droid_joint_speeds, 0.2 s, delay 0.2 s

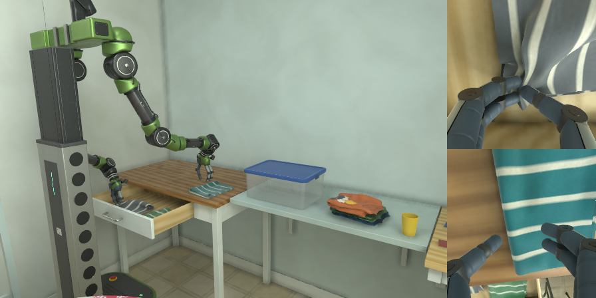R joints 12 20 64 40 -90 80, 577 -254 848, 0 0 -100, -7 -100 0, 51, tips 0 -34 145, 12 33 146, -12 34 146. L joints 3 -24 85 43 -70 62, 254 160 707, 7 0 -100, -8 -100 -1, 0, tips 0 7 142, 12 -9 145, -12 -8 145. Torso joints 744. Base. Camera -814 -1507 1400, 77 61 -20, 62 -79 -2

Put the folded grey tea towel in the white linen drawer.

[0.00, 0.00, 0.00, 0.00, 0.00, 0.00, 0.60, 0.000, 0.000, 0.000, 0.000, 0.000, 0.000, 0.000, 0.000, 0.000, -0.16, 0.05, -0.10, 0.05, 0.13, 0.07, 1.00, 0.000, 0.000, 0.000, 0.000, 0.000, 0.000, 0.000, 0.000, 0.000, 0.000, 0.000, 0.000, 0.00]
